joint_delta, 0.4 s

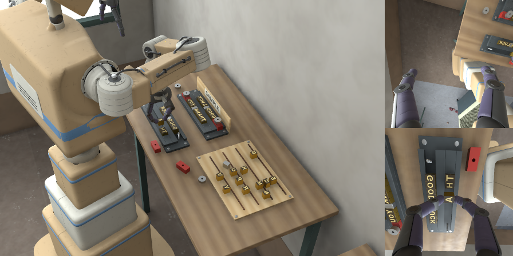R joints 89 -2 -111 96 -69 -3 23, 307 -56 56, -1 0 -100, -97 26 1, 17, tips 0 -17 146, 0 17 146. L joints 136 40 -123 118 -74 29 -109, 346 301 275, 0 0 -100, 0 -100 0, 126, tips 0 75 146, 0 -74 147. Torso joints 547. Base. Camera -432 -1168 1239, 46 57 -68, 78 -63 0

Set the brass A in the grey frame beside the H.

R482494489484511487491485t500510496i500485494 L500501500500500500500500 B500500500
